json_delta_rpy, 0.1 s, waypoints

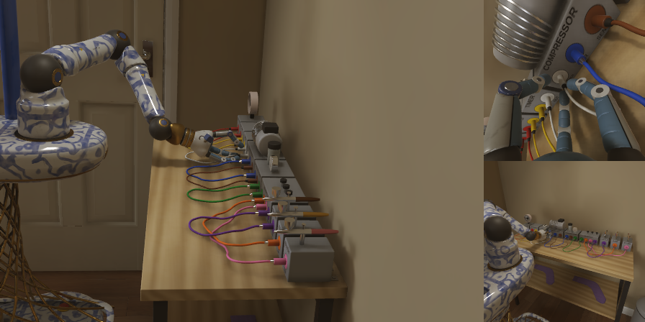R 633 123 37, 95 0 -32, -32 1 -95, 24, tips 0 -32 146, 12 7 147, -12 7 147. Base. Camera 421 -1585 660, 13 93 -35, 99 -11 6

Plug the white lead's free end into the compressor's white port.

{"arm": {"position": {"x": -5.4, "y": 0.4, "z": 6.5}, "rotation": {"roll": 0.1, "pitch": 14.7, "yaw": 0.0}, "thumb": {"thumb_x": 0.0, "thumb_y": 0.5, "thumb_z": -0.2}, "index": {"index_x": -0.2, "index_y": 0.0, "index_z": 0.0}, "middle": {"middle_x": 0.2, "middle_y": 0.0, "middle_z": 0.0}}, "base": {"forward": 0.5, "left": 0.0, "turn_left": 0.0}}
